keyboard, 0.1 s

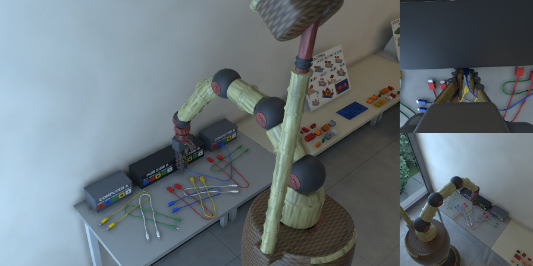R -47 1374 1532, 2 100 -2, 76 0 65, 15. Base. Camera 1423, 2 61 79, 100 -3 0

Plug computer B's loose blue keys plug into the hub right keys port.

> d2 f1 s1 x6 B 1 0 0.0
